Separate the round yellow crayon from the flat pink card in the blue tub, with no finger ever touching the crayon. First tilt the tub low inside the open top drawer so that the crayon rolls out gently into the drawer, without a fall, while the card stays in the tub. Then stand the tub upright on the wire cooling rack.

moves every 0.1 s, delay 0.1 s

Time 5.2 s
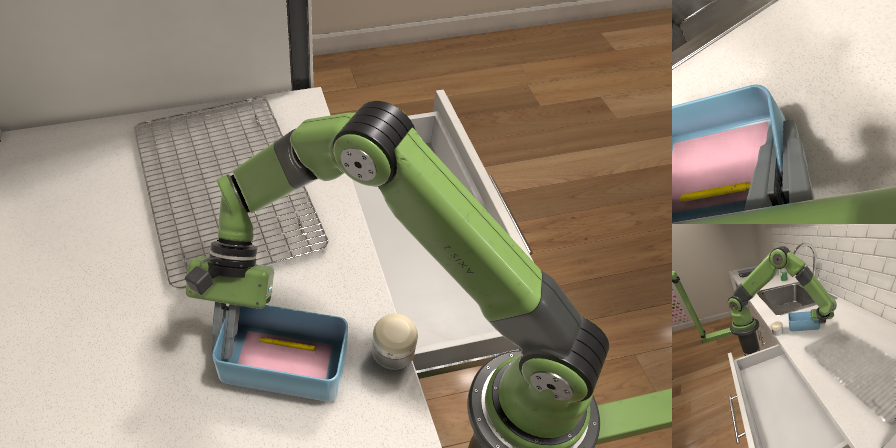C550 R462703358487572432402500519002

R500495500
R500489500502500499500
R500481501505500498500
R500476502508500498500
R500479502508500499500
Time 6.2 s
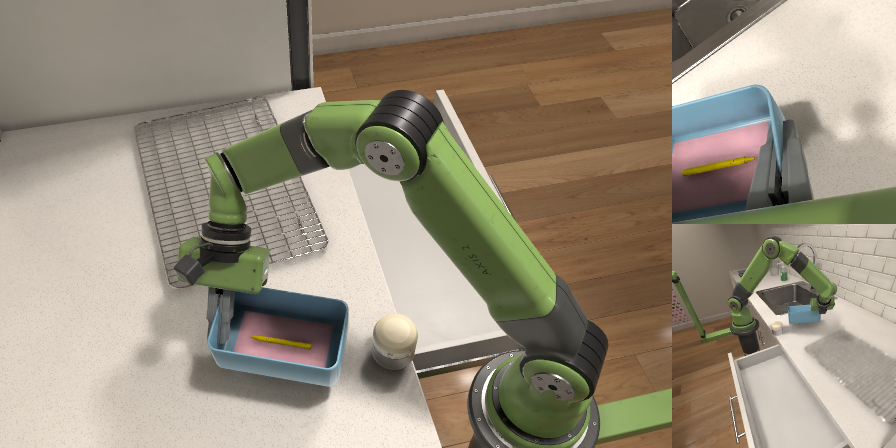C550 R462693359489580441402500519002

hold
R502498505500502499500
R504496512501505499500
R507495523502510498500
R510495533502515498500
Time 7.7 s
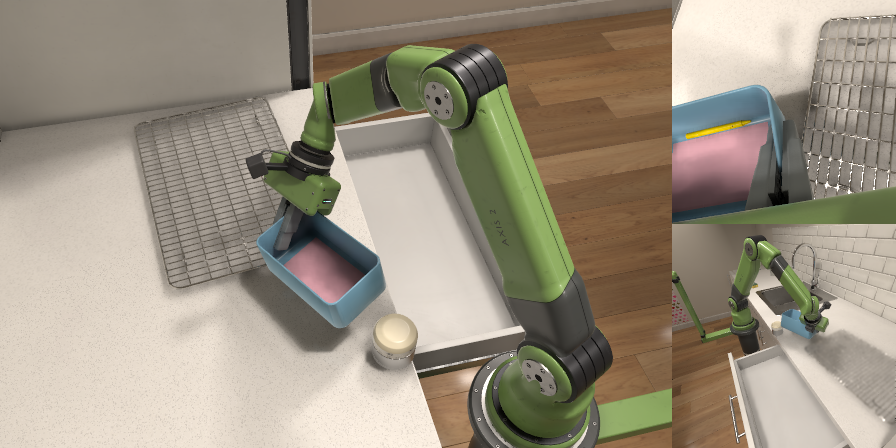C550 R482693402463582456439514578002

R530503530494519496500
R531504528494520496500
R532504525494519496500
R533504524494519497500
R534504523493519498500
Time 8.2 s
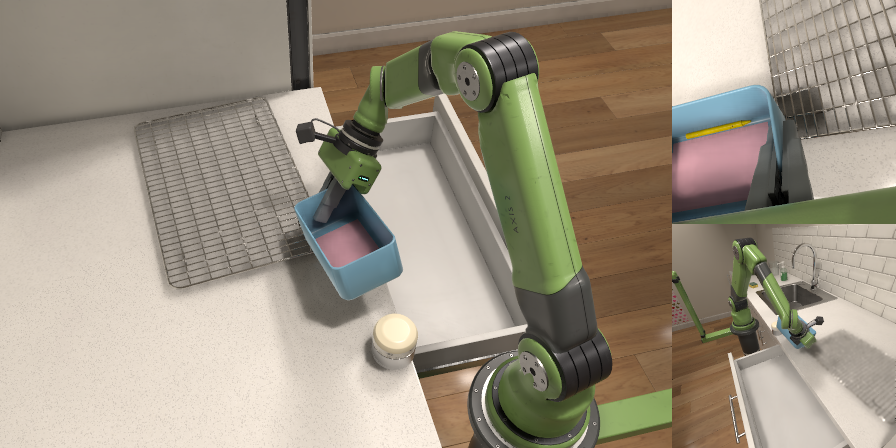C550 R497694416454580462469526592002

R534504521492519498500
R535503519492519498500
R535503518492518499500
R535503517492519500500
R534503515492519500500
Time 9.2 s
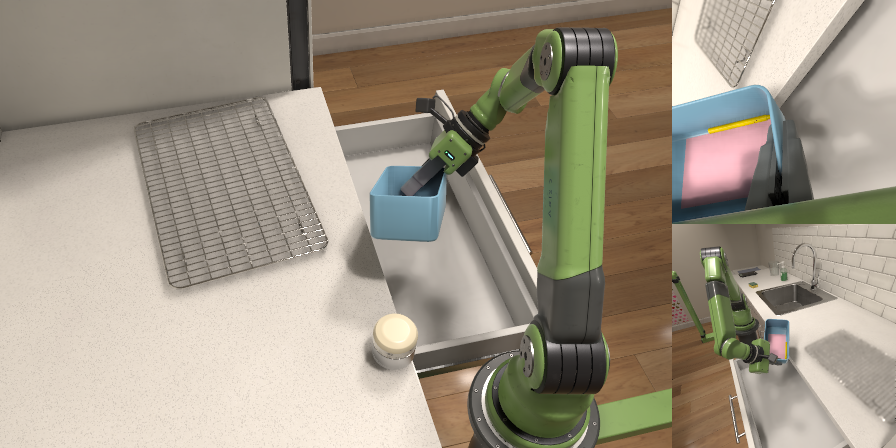C550 R532698433433571478529552580002

R531502509492518503500
R528502507493516504500
R523501506495513503500
R516501504497509502500
R510500502498505501500
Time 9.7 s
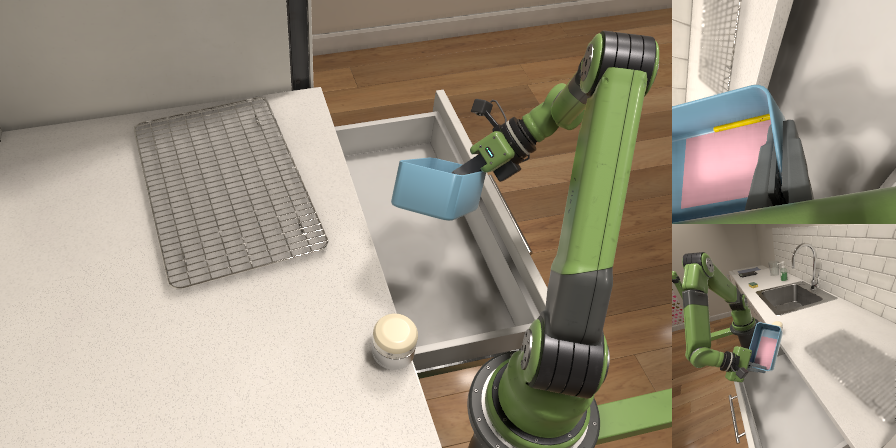C550 R546698437425565490545562564002

R504500501499502501500
R501500500499501501500
hold
R500500500
hold
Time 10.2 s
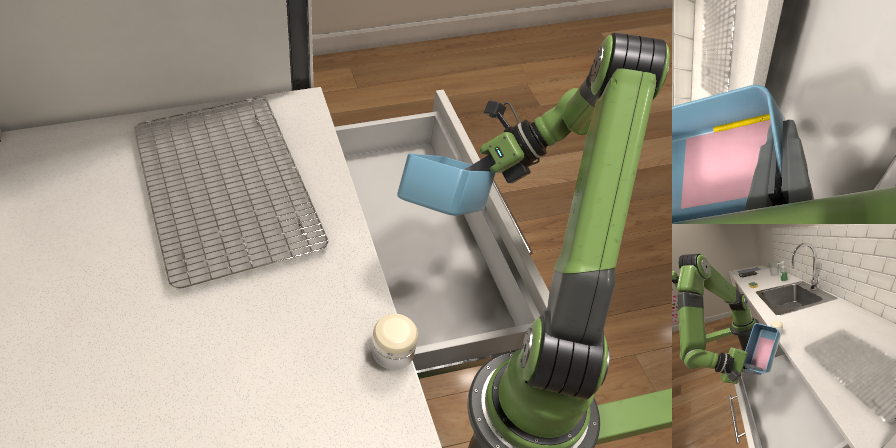C550 R548699437423564492547564561002

R501500501501500499500
R501501501502499497500
R503504502504498494500
R505507504506497490500
R506508505508496487500
R507510506509496484500
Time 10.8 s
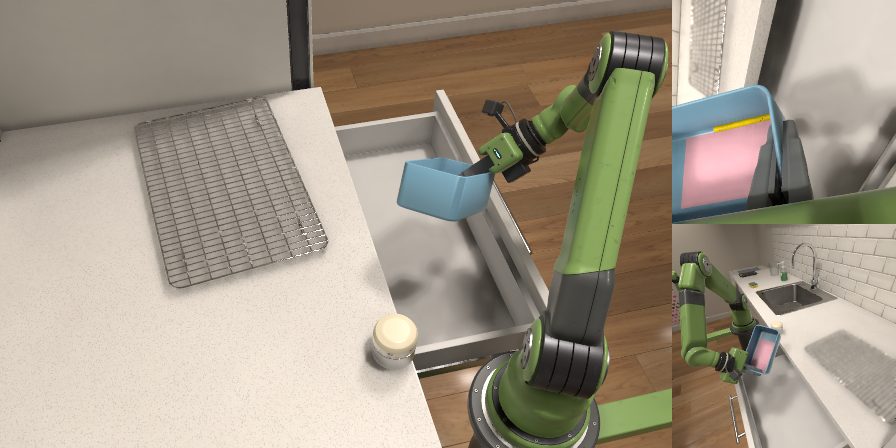C550 R549701438431572494551555567002

R507512505509496483500
R507513504509496482500
R507514503508497482500
R507517502507497481500
R507522501506497481500
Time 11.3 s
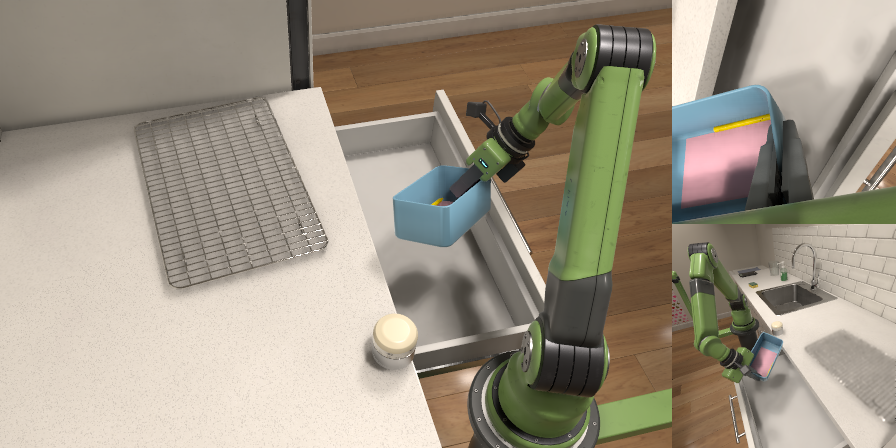C550 R553707441456590503559527576002

R506526501504498480500
R506530500502498481500
R506532500500499482500
R506534499497499483500
R505534499495500484500
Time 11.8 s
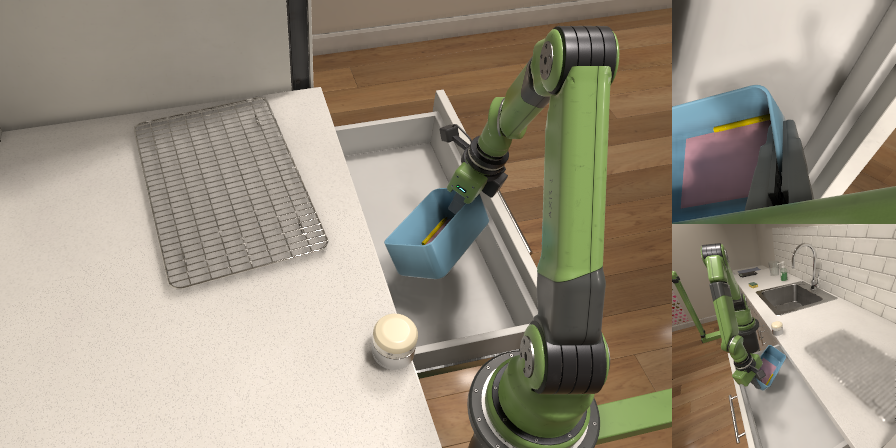C550 R556720441484598506560505580002

R504530498493500485500
R504523496491500486500
R505514496489500485500
R506507496488500484500
R506503496488500484500
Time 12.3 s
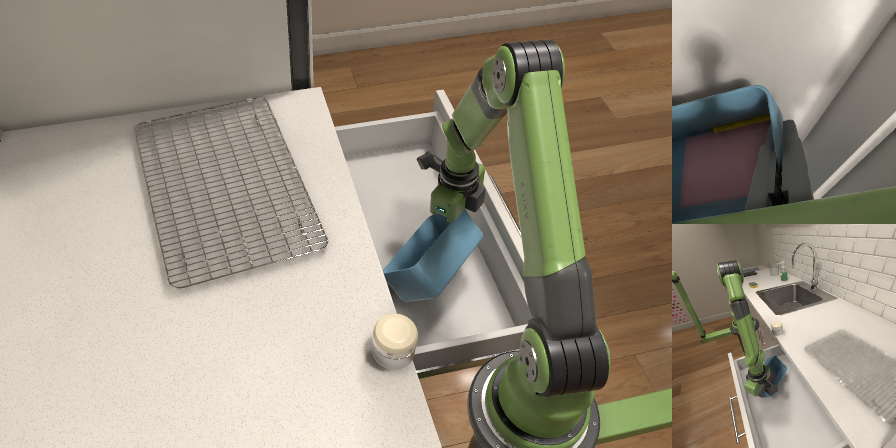C550 R558734439513599491560500580002

R505502496488501484500
R505502496488501484500
R505502496488500484500
R505502496488500485500
R504503496489500485500
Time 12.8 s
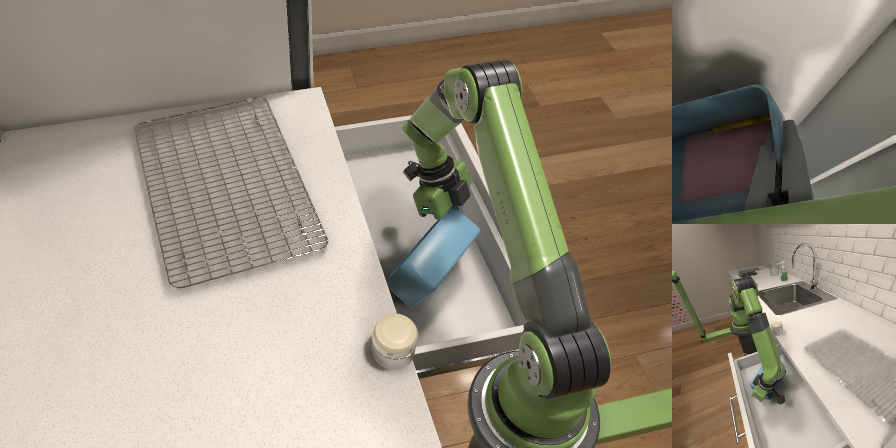C550 R561735438539588471560500580002

R504503497490500487500
R502502497492500490500
R502502498493500492500
R502502499495500494500
R502501499496500495500
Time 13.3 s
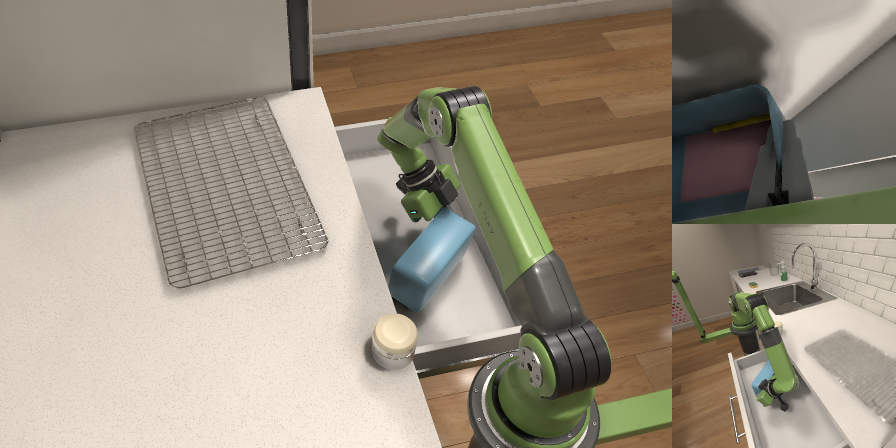C550 R562736436554573459561500580002

R501500499497500496500
R500499499497500497500
R501499499497500497500
R501498499497500497500
R501498499497500496500
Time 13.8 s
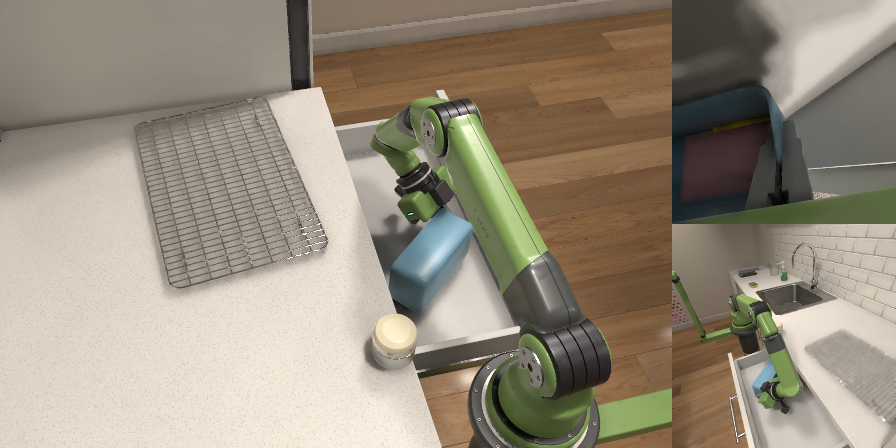C550 R563736436559568455561500580002

R501497499497500496500
R501498499497500496500
R501498499497500497500
R501498499497500497500
hold
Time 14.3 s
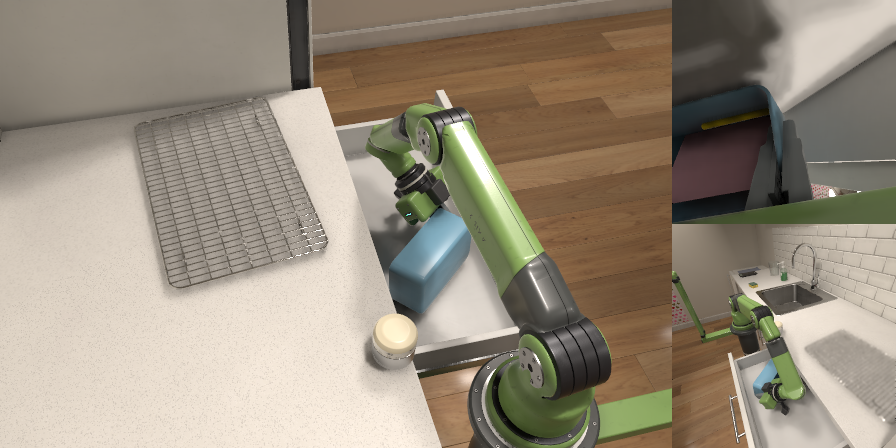C550 R563735435563561452561500580002

hold
hold
hold
hold
hold
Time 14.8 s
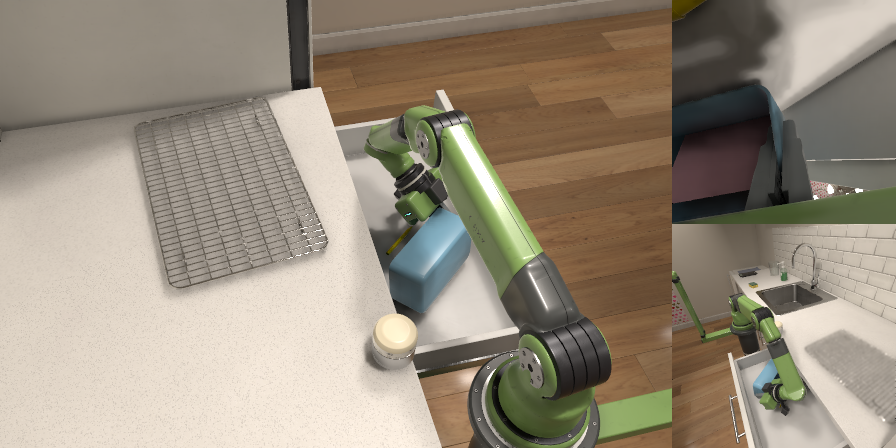C550 R563735435563560452561500580002

hold
hold
hold
hold
hold
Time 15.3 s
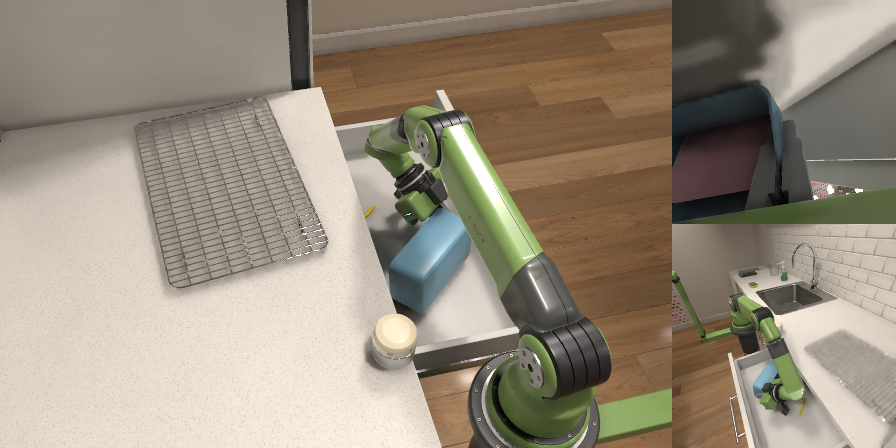C550 R563735435563560452561500579002

hold
hold
hold
hold
hold
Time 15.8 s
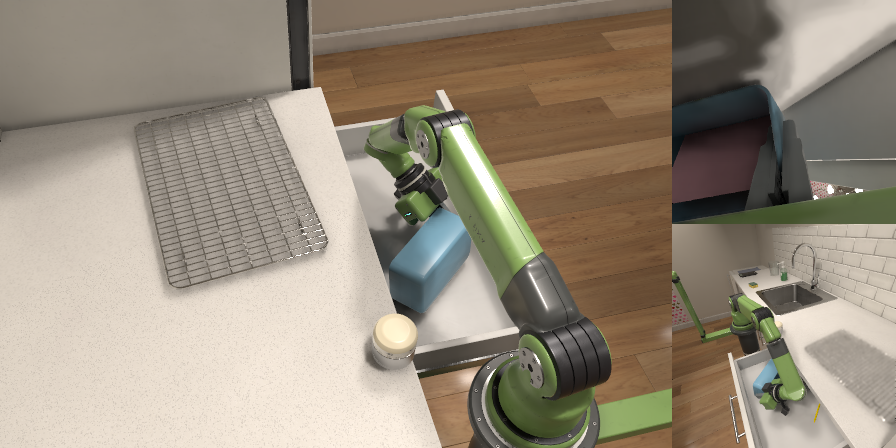C550 R563735435563560452561500579002

hold
hold
hold
hold
hold
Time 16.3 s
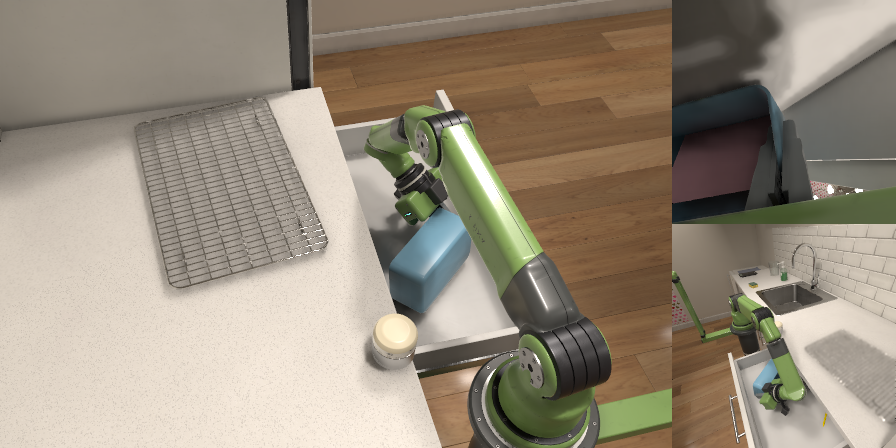C550 R563735435563560452561500579002

hold
hold
hold
R499501501501500502500
R499501501503500504500
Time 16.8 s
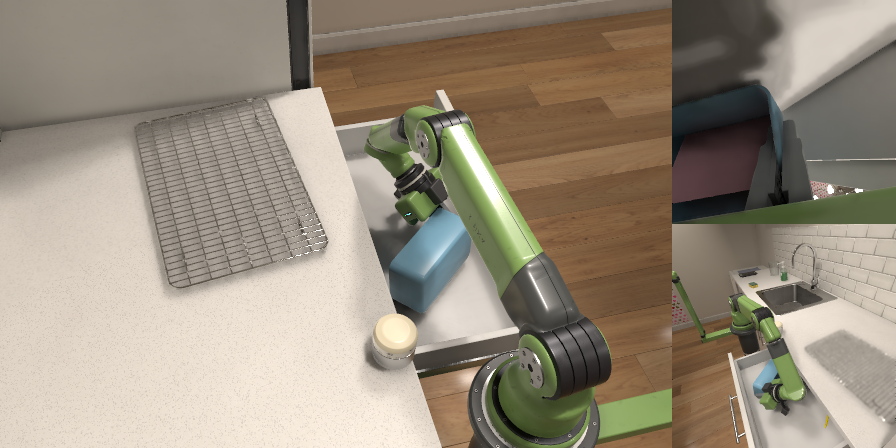C550 R563735435563560452561500579002

R498499502506500509500
R497497502509500513500
R496494503512500515500
R495492503513500516500
R494492504513500517500
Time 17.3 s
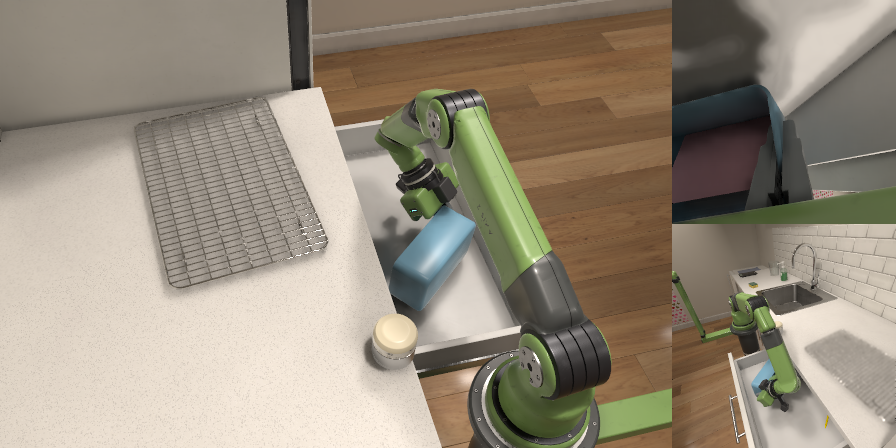C550 R562734437551577462560499580002

R495494504512500517500
R495496504512500517500
R495497504512500517500
R494497504513500517500
R494497505513500517500
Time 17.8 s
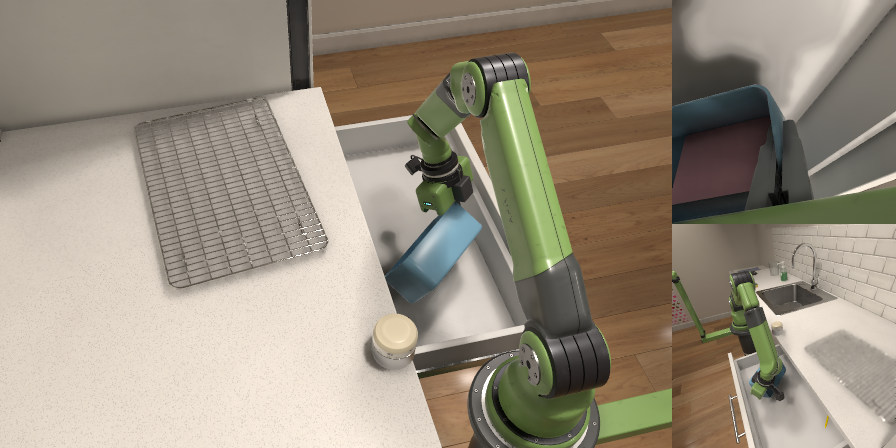C550 R560731438525595481561500580002

R494495505512500517500
R495489504512500517500
R494474504513500517500
R494459505513500517500
R492453505512499516500
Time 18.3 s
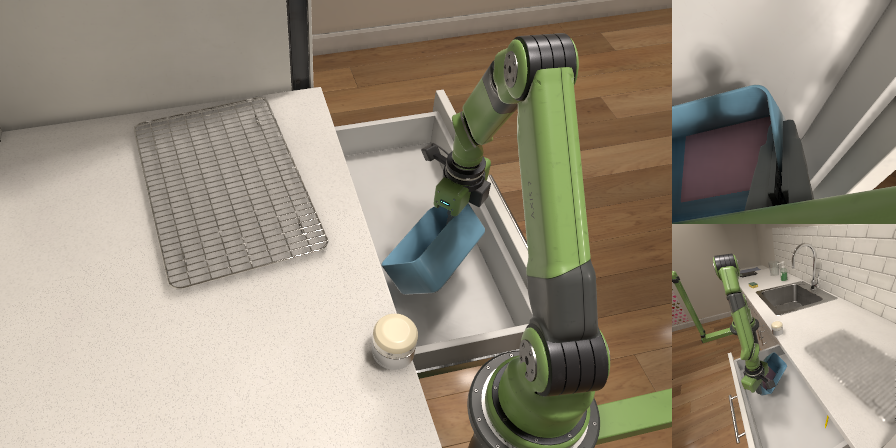C550 R556724441497600504561499579002

R490453505512499516500
R487456506512499517500
R483457507512499517500
R473459510512498517500
R462463512511497517500
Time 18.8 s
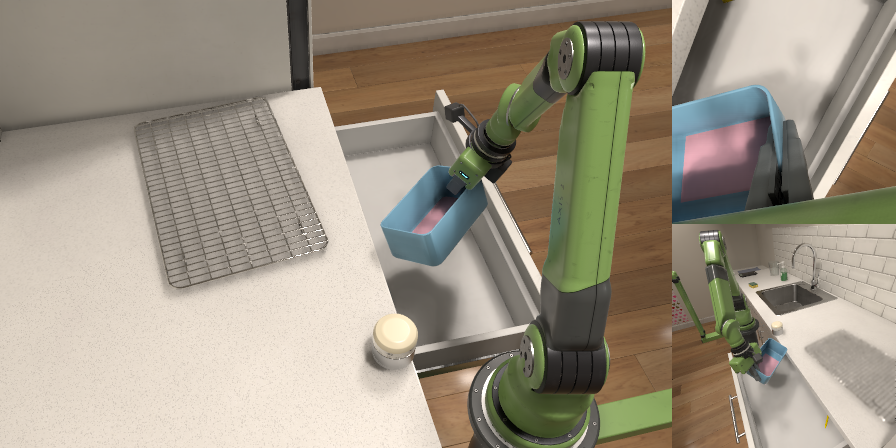C550 R550701443469592524560499580002

R451472514510496515500
R443481516509496513500
R439490517506495510500
R438495517505495508500
R438497516504495507500
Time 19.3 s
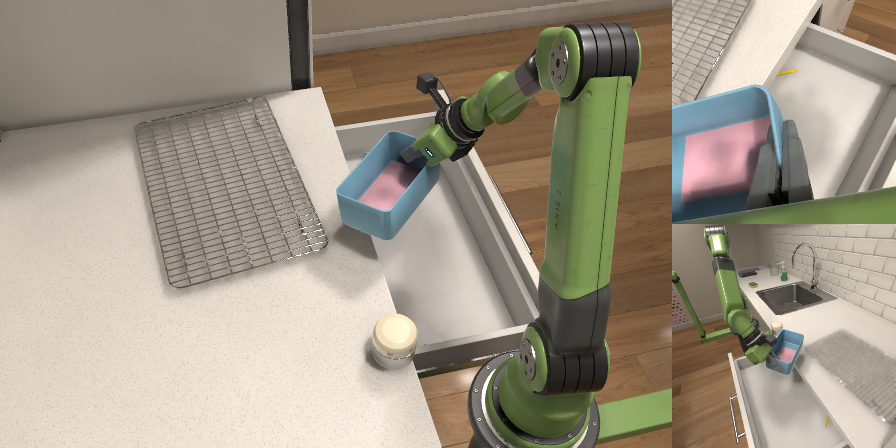C550 R527691450450580534555499583002

R439498515503496506500
R440499515502495505500
R439500516502495504500
R439500516501495502500
R439500515500496501500
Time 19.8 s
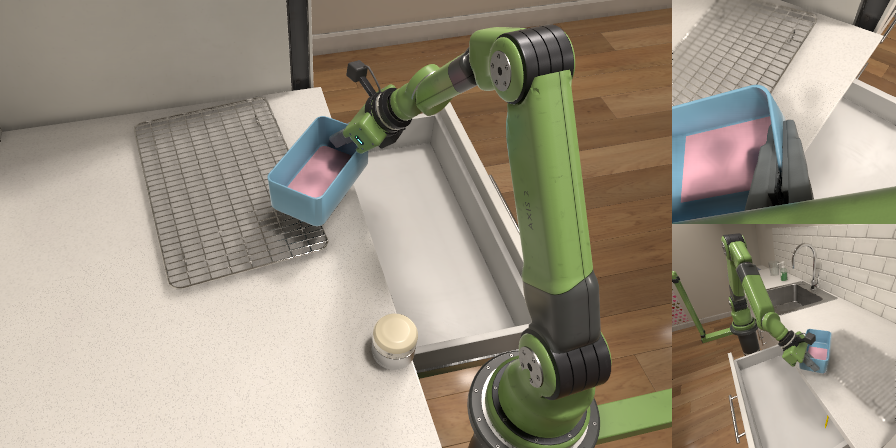C550 R494690459440573533547499588002

R440501515500496501500
R440503515500495501500
R442507514500495501500
R447513513500496500500
R460518510
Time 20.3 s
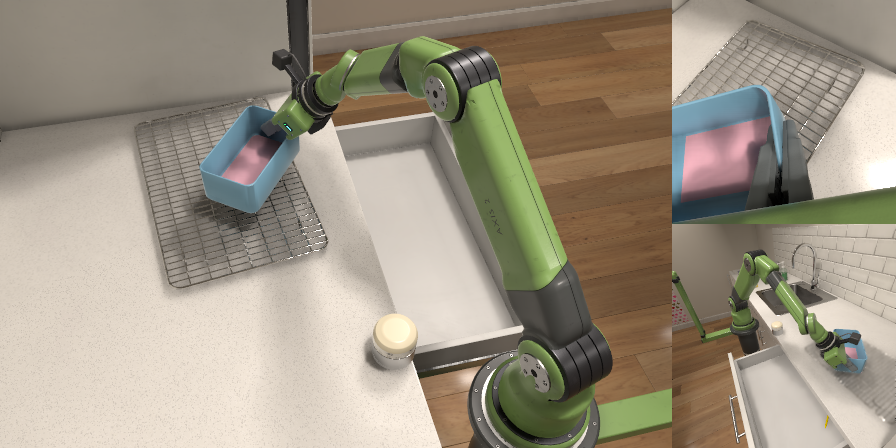C550 R465691466437572528540499592002

R474520507500499500500
R488516504500499501500
R496511502
hold
R500502500
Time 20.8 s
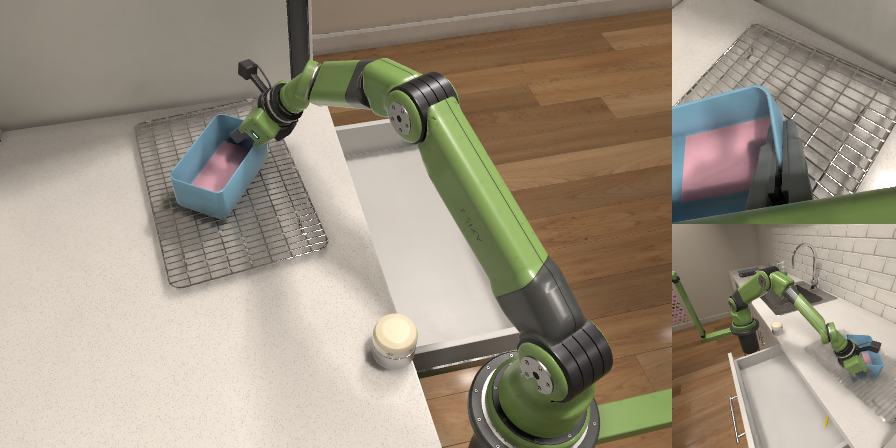C550 R455699469436572527538499592002

hold
hold
R500500500500500499540
R501499500500500499540
R501498499500500500540
R502498499500500500540
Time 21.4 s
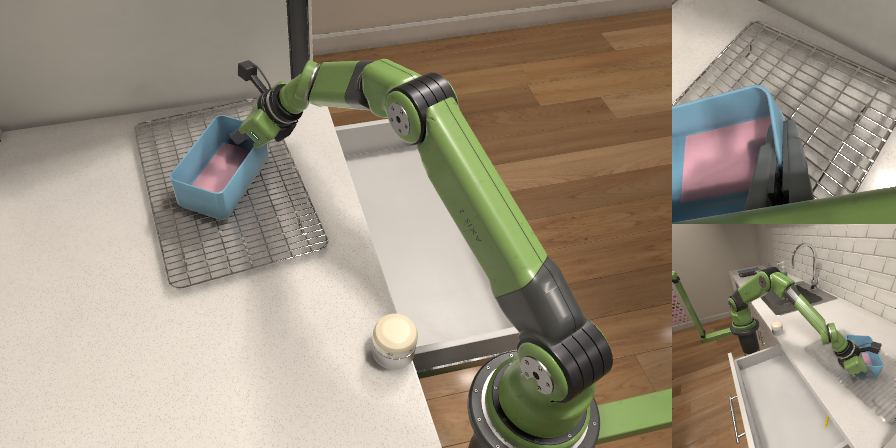C550 R455699469436572527538499592008

R504495499501500500540
R507489498501500500540
R513476495500500500540
R519463491499500500540
R523453490500500500534
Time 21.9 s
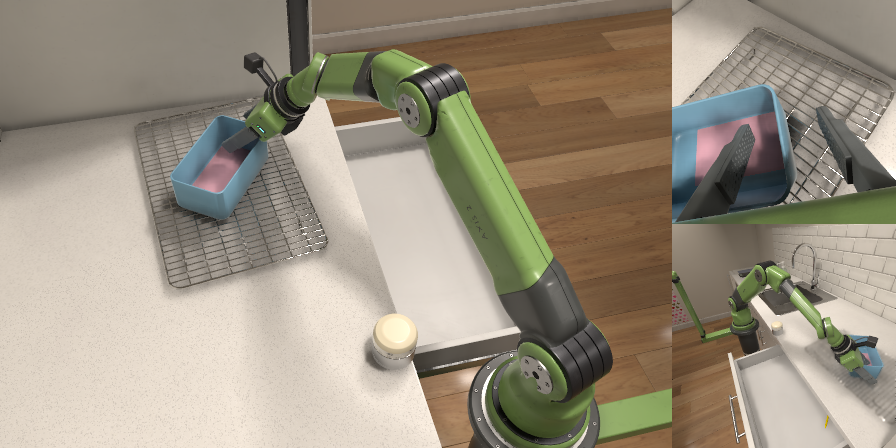C550 R459692467436572527538499592078

R522450490500500500500
R519454492
R514460494
R509472496
R505483498
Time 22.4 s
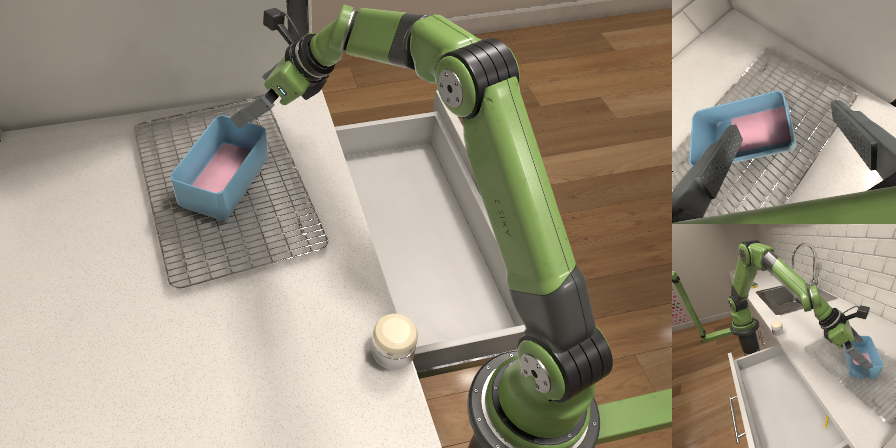C550 R469668463436572527538499592104

R503492499
hold
hold
hold
hold
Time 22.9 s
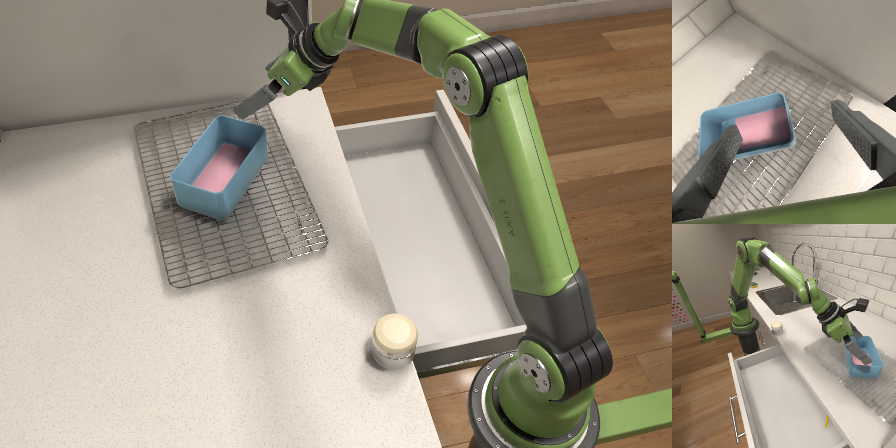C550 R470666463436572527538499592104

hold
hold
hold
hold
hold
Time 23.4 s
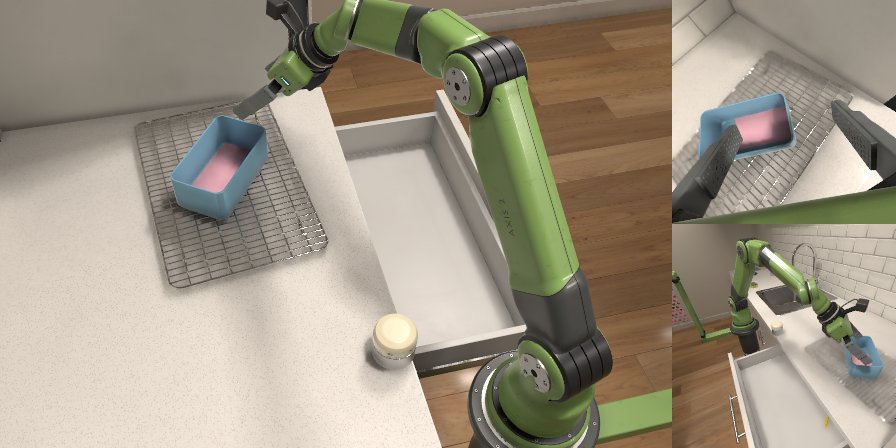C550 R470666463436572527538499592104

done
